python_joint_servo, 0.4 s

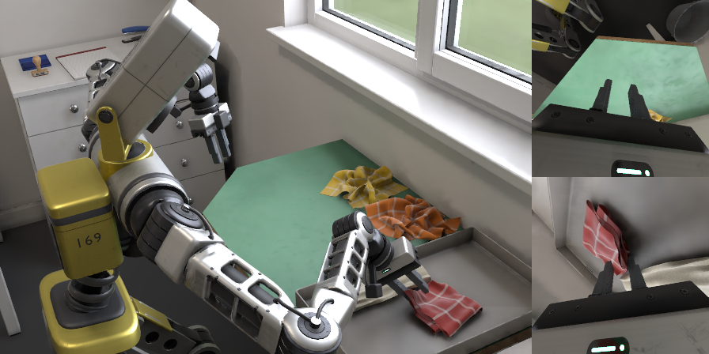R joints 54 68 -61 119 -139 77 172, 491 -328 43, 59 -19 -78, -66 44 -61, 26. L joints 108 80 -93 136 103 -83 2, 319 238 132, 13 -22 -97, 82 57 -2, 30. Torso joints 296. Base. Camera -156 -1078 875, 36 79 -50, 90 -44 -5
right.servo_j([0.946, 1.179, -1.071, 2.081, -2.434, 1.338, 2.999])
right.gripper.move(0.026)
left.servo_j([1.885, 1.389, -1.627, 2.367, 1.806, -1.450, 0.030])
left.gripper.move(0.030)
torso.move(0.296)
base.move(0.000, 0.000, 0.000)

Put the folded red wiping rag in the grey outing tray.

right.servo_j([0.950, 1.179, -1.067, 2.096, -2.430, 1.356, 3.007])
